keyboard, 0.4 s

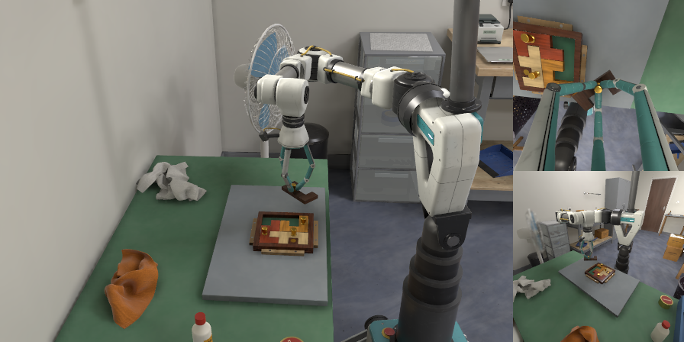R 83 815 1293, 0 100 0, 46 0 89, 8, tips 0 -10 198, 8 5 198, -10 5 198. Base. Camera 1708, -1 51 86, 100 3 0

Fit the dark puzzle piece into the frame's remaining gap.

> a7 s23 e40 x8
